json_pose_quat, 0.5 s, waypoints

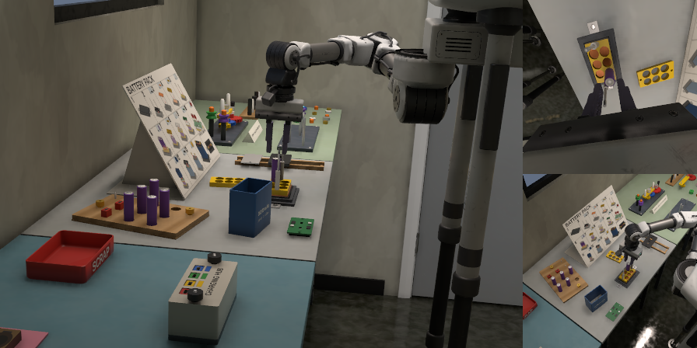R 564 -60 117, 2 1 -100, 100 0 2, 27. Base. Camera 381 1662 548, 12 -95 -28, -99 -14 4
{"arm": {"position": [0.564, -0.060, 0.117], "rotation": [0.002, 0.706, 0.708, 0.009], "gripper": 0.027}, "base": [0.000, 0.000, 0.000]}

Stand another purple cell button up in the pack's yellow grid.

{"arm": {"position": [0.641, 0.001, 0.161], "rotation": [-0.003, 0.693, 0.721, 0.006]}}
